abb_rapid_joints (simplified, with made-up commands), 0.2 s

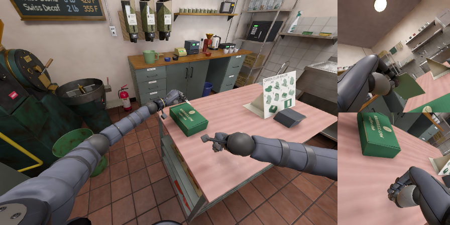R joints 83 46 -98 125 41 -77 86, 490 -135 99, 0 0 -100, 100 0 0, 0, tips 15 41 124, 21 51 126, 4 50 125, -12 51 122, -28 53 109. L joints 54 27 -53 66 -18 22 74, 739 55 205, 58 -66 -47, -31 36 -88, 0, tips 15 -43 123, 17 -51 125, 7 -45 63, -10 -43 56, -22 -42 51. Torso joints 651. Base. Camera 133 19 593, 75 17 -64, 23 -97 0
T_ROB_R: MoveAbsJ [83.3,46.2,-98.1,124.6,41.4,-77.1,86.5], v10, fine, tool0;
T_ROB_R: g_MoveTo 0.0;
T_ROB_R: Set_thumb [14.6,41.5,123.7];
T_ROB_R: Set_index [21.4,51.2,125.7];
T_ROB_R: Set_middle [4.5,49.7,125.0];
T_ROB_R: Set_ring [-12.3,51.2,121.8];
T_ROB_R: Set_little [-27.8,52.8,108.9];
T_ROB_L: MoveAbsJ [54.0,26.7,-52.5,65.7,-18.4,22.3,73.7], v10, fine, tool0;
T_ROB_L: g_MoveTo 0.0;
T_ROB_L: Set_thumb [15.3,-42.6,122.9];
T_ROB_L: Set_index [16.7,-50.6,125.4];
T_ROB_L: Set_middle [6.6,-44.8,62.9];
T_ROB_L: Set_ring [-9.8,-43.1,56.1];
T_ROB_L: Set_little [-21.9,-41.9,51.1];
Set_torso [650.9];
Set_base [0.0,0.0,0.0];

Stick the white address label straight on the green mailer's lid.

T_ROB_R: MoveAbsJ [83.3,46.1,-98.1,124.6,41.4,-77.1,86.5], v10, fine, tool0;
T_ROB_R: Set_thumb [15.7,44.2,123.4];
T_ROB_R: Set_index [21.0,48.0,124.7];
T_ROB_R: Set_middle [4.5,49.4,124.8];
T_ROB_R: Set_little [-27.7,52.8,108.9];
T_ROB_L: MoveAbsJ [54.0,26.8,-52.5,65.7,-18.3,22.3,73.7], v10, fine, tool0;
T_ROB_L: Set_thumb [22.2,-74.7,104.8];
T_ROB_L: Set_index [27.0,-9.7,96.4];
T_ROB_L: Set_ring [-9.9,-43.3,56.0];
T_ROB_L: Set_little [-21.6,-41.9,51.2];
Set_base [-0.1,0.0,-0.1];
